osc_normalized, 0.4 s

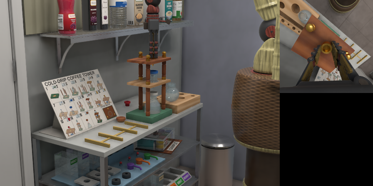R 630 27 345, 0 -1 -100, -54 84 -1, 35. Base. Camera -282 1963 657, 44 -87 -24, -89 -45 0

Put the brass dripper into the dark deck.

[0.003, -0.001, -0.011, 0.000, 0.000, 0.000, 0.19, 0.000, 0.000, 0.000]
